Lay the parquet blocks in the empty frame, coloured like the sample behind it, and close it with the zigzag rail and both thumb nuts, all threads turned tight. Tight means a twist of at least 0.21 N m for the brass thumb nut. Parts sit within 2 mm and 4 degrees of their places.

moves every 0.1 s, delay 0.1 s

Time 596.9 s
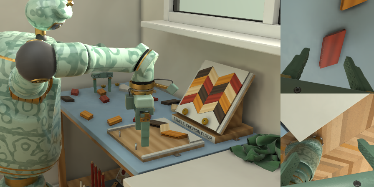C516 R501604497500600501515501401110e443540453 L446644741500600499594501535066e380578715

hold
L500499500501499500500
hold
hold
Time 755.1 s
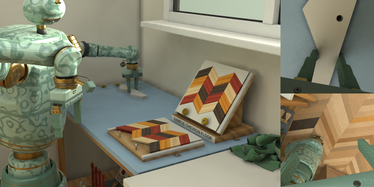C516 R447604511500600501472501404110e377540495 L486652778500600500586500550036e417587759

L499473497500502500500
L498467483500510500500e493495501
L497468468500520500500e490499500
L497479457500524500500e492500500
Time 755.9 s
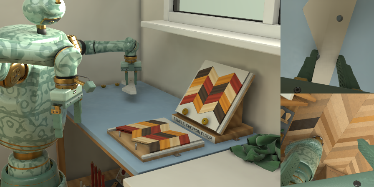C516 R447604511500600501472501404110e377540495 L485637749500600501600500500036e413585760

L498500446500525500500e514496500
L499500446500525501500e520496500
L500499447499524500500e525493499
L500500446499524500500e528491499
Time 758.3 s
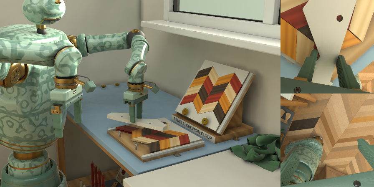C516 R447604511500600500472501404110e377540495 L494637613499600501441500419036e493563685

L509504450500524499500
L507506457499522499500
L505506468499519499500
L503503482499511499500
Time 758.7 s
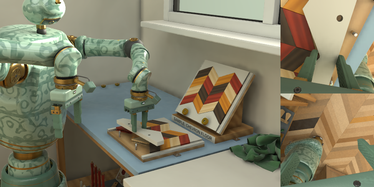C516 R447604511500600501472501404110e377540495 L498640593499600501417500445036e492570665

hold
L501499500499501500500
hold
hold
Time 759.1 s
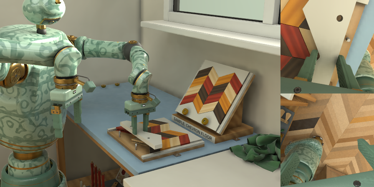C516 R447604511500600501472501404110e377540495 L499640590500600500413500451036e491572661

L488500503
L477502507
L473502509
L475502509501500500500e501493504
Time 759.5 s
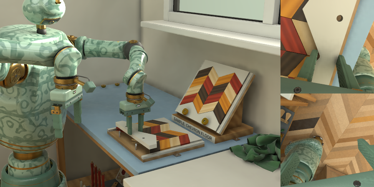C516 R447604511500600501472501404110e377540495 L492641592500600500413500450036e491572662

L485503505
L494503501
L499504501
L500505501
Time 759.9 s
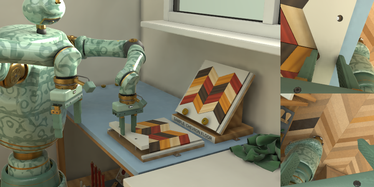C516 R447604511500600501472501404110e377540495 L487643593500600501413500450036e492570663

L499505500
L499506499
L499507500
L500507500
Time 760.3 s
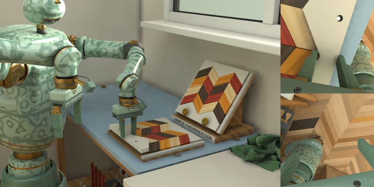C516 R447604511500600501472501404110e377540495 L487645594500600501413500450036e492572663

L500504500
hold
hold
L499501500
L499504500500499500510
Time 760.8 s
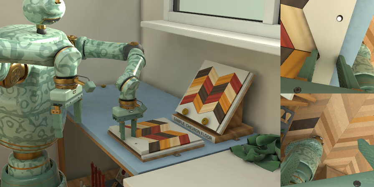C516 R447604511500600501472501404110e377540495 L487647594500600501413500451036e491574663

L500503500500500500508
hold
L500500500
hold
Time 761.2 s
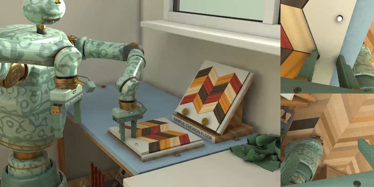C516 R447604511500600501472501404110e377540495 L487648594500600501413500450040e491575663

hold
hold
hold
L499487500
L499476504500498500504
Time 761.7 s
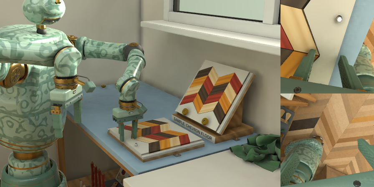C516 R447604511500600501472501404110e377540495 L487648593500600501413500450044e491575663

L503481523500487500500
L508493544500477500500
L509499553500472500500
L509500554500471500500e502487551
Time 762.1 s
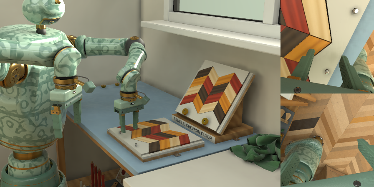C516 R447604511500600501472501404110e377540495 L488642603500600501424500435048e493568673

L507500553500471500500
L505500554500471501500
L505500555500471501500
L504500556500471500500
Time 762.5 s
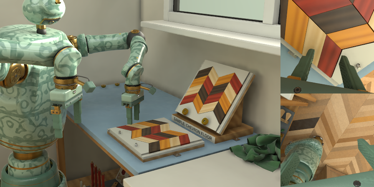C516 R447604511500600501472501404110e376540495 L491641626500600500459500409048e492564696

L503500555501471500500
L501500555501471501500
L500501555501471500500
L499501555500471500500
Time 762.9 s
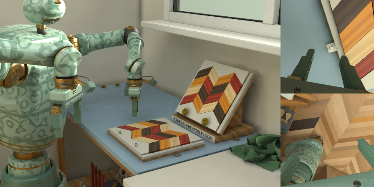C516 R447604511500600501472501404110e376540495 L492641650499600499502499400048e484563719

L497500556500471500500
L496500556501471500500
L495501555501471501500
L494501555500471501500
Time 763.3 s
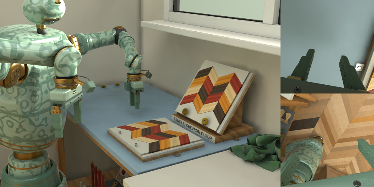C516 R447604511500600501472501404110e376540495 L491641674500600499544499410048e468566740

L492501555501471500500
L491500555501471500500
L490500555501471500500
L489501555501471501500
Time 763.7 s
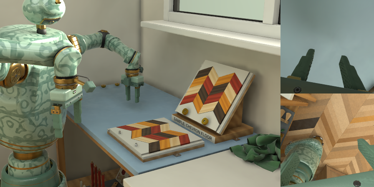C516 R447604511500600501472501404110e376540495 L488641697500600499578499438048e445573755

L487501554501471501500
L486500554501471500500e449517506
L485500554501471500500
L483501553500471500500
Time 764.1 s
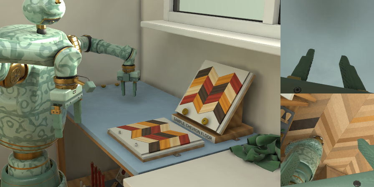C516 R447604511500600501472501404110e376540495 L482641721500600499597499477048e421581760

L482501553500471501500e460507498
L481500552501471501500e466505495
L480500552501471500500e468502495
L479500552500471500500e473500495
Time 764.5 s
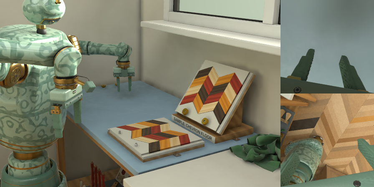C516 R447604511500600501472501404110e376540495 L475642743500600499598500521048e404584759

L477500551500471501500e477502494
L476500550501471501500
L477500548501472500500
L475499549501472500500e485497496
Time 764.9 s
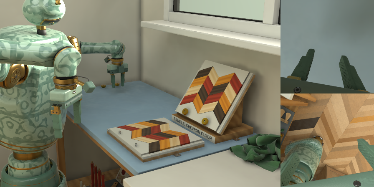C516 R447604511500600501472501404110e376541495 L465642765500600499580501561048e393585756

L473500548500471500500e490500497
L473501547500471500500e493498498
L473503546500471501500e497500499
L473505544501472501500
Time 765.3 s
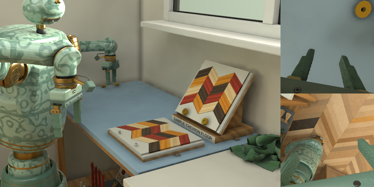C516 R447604511500600501472501404110e377540495 L454642786501600499546501589048e388584755

L476507538501474500500
L481508529501478500500
L490505515501487500500
L497501505
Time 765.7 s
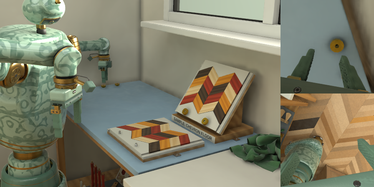C516 R447604511500600501472501404110e377540495 L443644802501600500509500600048e389584755

L499499501500499501500
hold
hold
hold
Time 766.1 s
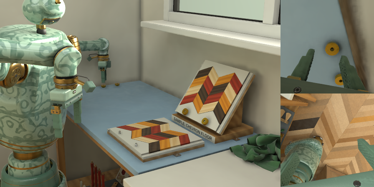C516 R447604511500600501472501404110e377540495 L442645803500600500504500600048e389583755

hold
L497512505500497500500
L494523508500494500500e503515498
L496522506
L499514502
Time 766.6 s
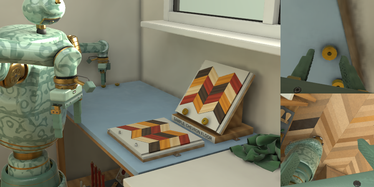C516 R447604511500600501472501404110e377540495 L441650805500600500500500600048e390586755

L501507500
L500503500
L500501501
hold
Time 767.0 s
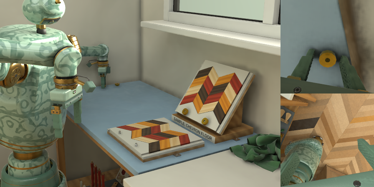C516 R447604511500600501472501404110e377540495 L441654806500600500499500600048e391589755

L500499500500500500471
hold
hold
hold
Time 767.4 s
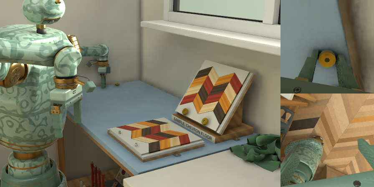C516 R447604511500600501472501404110e377540495 L441654806500600500499500600028e391589755

hold
hold
L500487500
L501474497
L509468485500499500500
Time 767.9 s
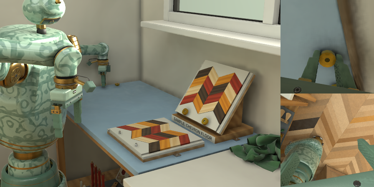C516 R447604511500600501472501404110e377540495 L441650806500600500499500600028e391587755

L519468472500498500500e493483500
L525479462500497500500
L528492457499497500500
L528499454499498500500e504493502
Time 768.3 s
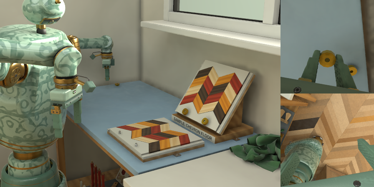C516 R447604511500600501472501404110e377540495 L452640790500600501495499600028e388578756

L527500453499498500500e505495502
L526500452499497499500e511493504
L525500451499497500500e514492505
L524500451499497500500e516495505
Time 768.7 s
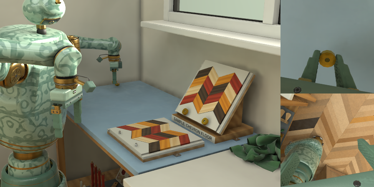C516 R447604511500600500472501404110e377540495 L462640772500600501492499600028e391576757

L523499451e519496505
L522499450500498499500e524495505
L521500449500497500500e526494506
L519500449499497500500e530495505
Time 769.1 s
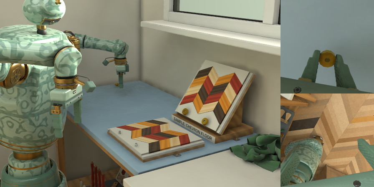C516 R447604511500600501472501404110e377540495 L472640750500600501488499599028e399574759

L517500449499498500500e534498503
L516499448499498500500
L515499448499497499500
L513499448499497499500
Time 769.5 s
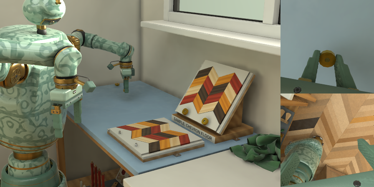C516 R447604511500600501472501404110e377540495 L480640728500600501484499599028e415572761

L511499448499498500500
L510499447500498500500
L509500447500497500500
L508500446499497500500
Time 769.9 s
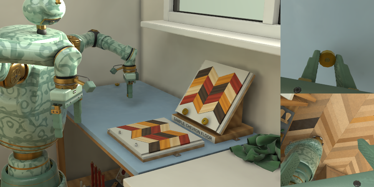C516 R447604511500600500472501404110e377540495 L485640704500600501480499598028e435572758

L506499447499497500500
L504499446e549503474
L503499446499498499500e548500468
L502499446499497499500e546499463
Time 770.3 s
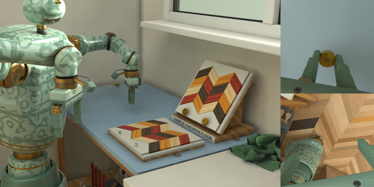C516 R447604511500600500472500404110e377540495 L487640681500600500477499597028e457575749

L500499447499497500500
L499499447499497500500
L497499446499497500500
L496499446499497500500
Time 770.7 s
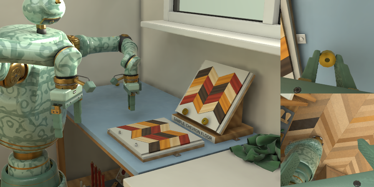C516 R447604511500600500472500404110e377540495 L487640657500600500472500596028e477574731

L495499447
L494499447499498500500
L493499447499497500500
L491501447499497500500
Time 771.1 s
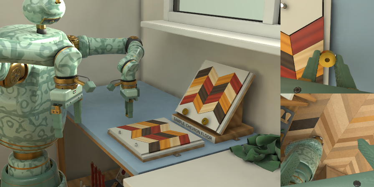C516 R447604511500600500472500404110e377540495 L485640633500600500469500595028e490574708

L490502448499497500500
L491503457
L493504468499498500500
L497503483
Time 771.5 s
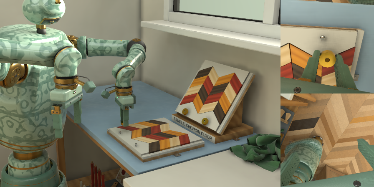C516 R447604511500600501472501404110e377540495 L481641613500600500466500594028e494573685

hold
L500499500
hold
L499500500
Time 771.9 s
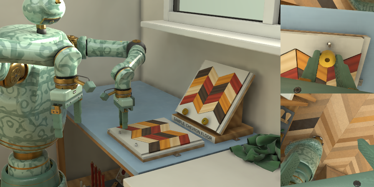C516 R447604511500600501472501404110e377540495 L481642610500600500465500593028e494574680

L493502498501500500500
L486505496
L489505497e500507494
L497505499
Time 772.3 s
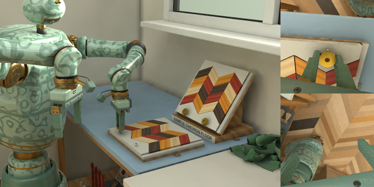C516 R447604511500600501472501404110e377540495 L477643609500600501465499593028e494574678

L500505501
L500504501
L499505500
L499505500
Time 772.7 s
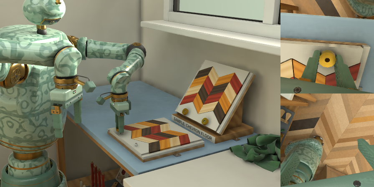C516 R447604511500600501472501404110e376540495 L477646609500600501465499593028e494577678

L500503500
hold
hold
L500501500500524500500
L500501500500547500500
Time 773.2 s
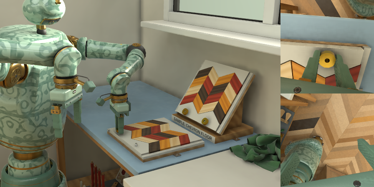C516 R447604511500600501472501404110e376540495 L477647609500600501465499593027e494578677

L500501500500554500500
L501501500500555500500e498517503
L501501500500555500500
L501501500501556500500
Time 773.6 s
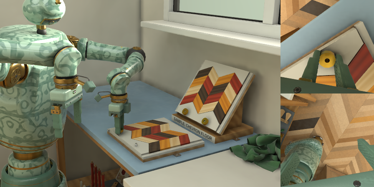C516 R447604511500600501472501404110e377540495 L477647609500600500539500592027e493583679

L501501500501555500500
L501501500500555500500e496516501
L501501500500555500500
L501501500500555500500
